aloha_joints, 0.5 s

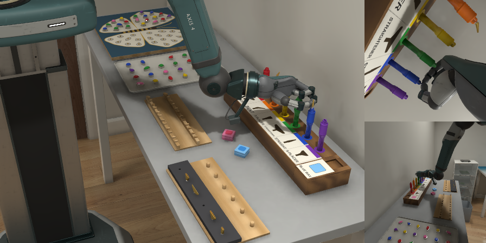R joints -63 78 83 -68 -85, 414 629 140, 89 44 -9, -44 90 4, 0, tips 17 38 107, 19 52 108, 7 45 65. Torso joints 776. Base. Camera 1246 5 747, -79 28 -55, 34 94 -1
[-1.103, 1.359, 1.454, -1.194, -1.490, 0.00, 0.017, 0.038, 0.107, 0.019, 0.052, 0.108, 0.007, 0.045, 0.065, 0.776, 0.000, 0.000, 0.000]

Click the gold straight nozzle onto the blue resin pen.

[-1.101, 1.351, 1.461, -1.193, -1.490, 0.00, 0.018, 0.042, 0.104, 0.020, 0.049, 0.106, 0.007, 0.045, 0.065, 0.776, 0.000, 0.000, 0.000]
